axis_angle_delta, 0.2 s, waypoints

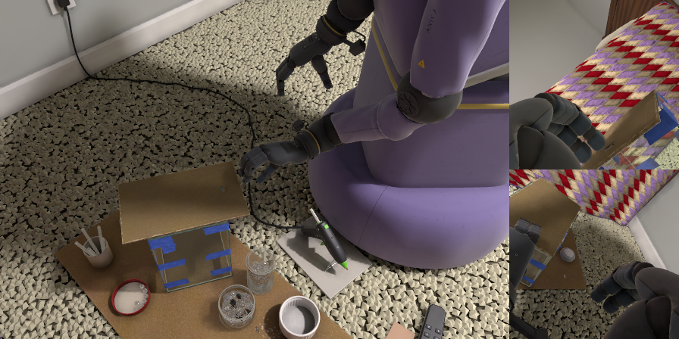R 336 34 386, -10 0 -100, 100 0 -10, 83, tips 17 -11 104, 26 92 107, 7 92 107. L 446 179 257, 59 33 -73, -64 -35 -68, 36, tips 17 -14 106, 26 -66 107, 7 -66 107. Camera 457 747 942, -1 -65 -76, -100 2 0

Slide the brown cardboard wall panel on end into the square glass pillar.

right position: 0.0 0.0 0.0
left position: 1.7 1.3 -0.2; rotation: -0.03 0.12 0.99 0.5; gripper: 3.6; thumb: 0.0 0.0 0.0; index: 0.0 0.0 0.0; middle: 0.0 0.0 0.0
